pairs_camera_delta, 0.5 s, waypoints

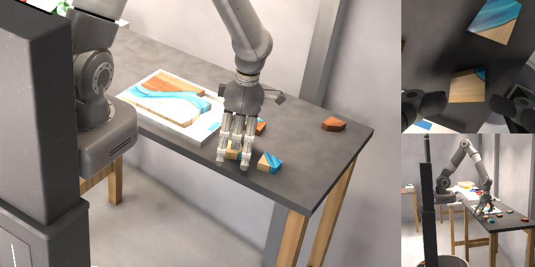R 95 12 1475, -9 80 59, -16 57 -80, 47, tips 0 -36 158, 30 125 157, 0 34 160, -30 124 157. Base. Camera 926, 9 -80 -59

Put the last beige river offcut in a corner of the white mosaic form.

position x=-5 y=+23 z=+19 rotation rx=+0.2 ry=+0.7 rz=+0.0 grip=+1 thumb thumb_x=+0 thumb_y=-1 thumb_z=+0 index index_x=+0 index_y=-1 index_z=+0 middle middle_x=+0 middle_y=+0 middle_z=+0 ring ring_x=+0 ring_y=+0 ring_z=+0 | base forward=+0 left=+0 turn_left=+0.0
